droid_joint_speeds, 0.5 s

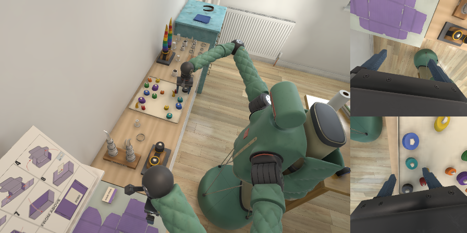R joints 113 70 -106 127 -81 89 -47, 594 -342 96, 0 1 -100, 98 22 0, 71. L joints 141 79 -107 113 113 -116 38, 544 524 349, 0 0 -100, 0 -100 0, 110. Torso joints 458. Base. Camera 502 732 1102, 7 -63 -77, -97 -23 10

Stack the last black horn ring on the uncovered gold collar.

[0.00, 0.32, -0.07, -0.09, -0.12, 0.05, -0.48, 0.36, 0.04, 0.00, -0.06, 0.00, 0.00, 0.02, -0.01, 0.00, 0.005, 0.000, 0.000, 0.000]
